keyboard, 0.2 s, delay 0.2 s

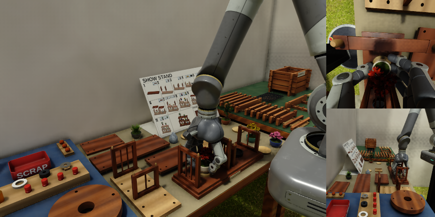R 131 463 691, 0 100 0, -62 0 79, 43, tips 0 -32 176, 30 27 177, 0 34 178, -30 28 177. Base. Camera 524, -1 35 94, 100 3 0

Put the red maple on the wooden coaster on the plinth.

> x15 middle 0 -2 -1
